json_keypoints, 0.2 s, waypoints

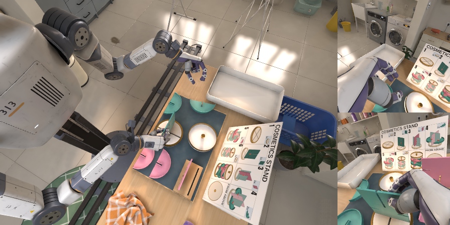R 413 180 171, 5 78 -63, 100 -2 6, 0, tips 15 39 124, 24 54 125, 6 53 125, -10 42 56, -22 42 51. L 464 422 312, 54 -46 -70, -65 -76 0, 30, tips 15 -24 124, 24 -69 125, 6 -69 125, -10 -40 66, -21 -39 60. Camera 550 -33 922, -20 37 -91, 90 44 -1
{"right": {"points": [406.6, 86.5, 246.4, 402.7, 179.7, 170.2, 422.6, 179.4, 171.4], "thumb": [14.9, 38.8, 123.8], "index": [23.8, 53.8, 125.0], "middle": [6.0, 53.3, 124.7], "ring": [-10.5, 42.4, 56.1], "little": [-21.9, 41.7, 50.6]}, "left": {"points": [399.0, 477.3, 396.1, 447.5, 402.5, 311.9, 480.0, 440.5, 311.8], "thumb": [15.3, -24.2, 123.9], "index": [23.6, -69.5, 125.2], "middle": [6.0, -69.0, 124.9], "ring": [-9.7, -40.4, 66.0], "little": [-21.2, -39.1, 59.5]}}

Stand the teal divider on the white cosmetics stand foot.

{"right": {"points": [406.0, 87.3, 244.5, 402.2, 180.4, 168.2, 422.2, 180.1, 169.5], "thumb": [16.0, 56.9, 116.7], "index": [21.5, 44.0, 121.0], "middle": [5.4, 44.6, 120.2], "ring": [-10.7, 42.6, 55.9], "little": [-21.5, 41.6, 50.5]}, "left": {"points": [398.5, 477.0, 396.6, 446.9, 402.1, 312.5, 479.7, 440.4, 312.3], "thumb": [15.4, -23.9, 123.9], "index": [23.6, -69.7, 125.2], "middle": [6.0, -69.2, 124.9], "ring": [-9.7, -40.7, 65.4], "little": [-20.6, -39.1, 59.6]}}
